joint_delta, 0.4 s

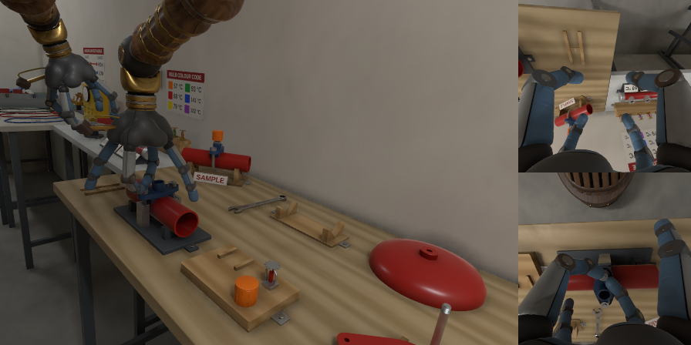R joints 21 53 -114 91 50 -72 41, 489 46 976, 0 0 -100, 73 68 0, 10, tips 0 -15 163, 118 0 177, 1 15 162, -116 0 177. L joints -63 49 127 123 -16 -75 -120, 499 406 1087, 39 15 -91, -70 69 -19, 110, tips 0 65 179, 64 0 179, 0 -65 179, -65 0 178. Torso joints 722. Base. Camera 199 -593 1238, 69 67 -29, 71 -69 9

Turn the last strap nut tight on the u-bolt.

R451583425501564584112507t500497500i500500500m500504500r500500500 L500500500500500500500501t500500500i500500500m500500500r500500500 B500500500
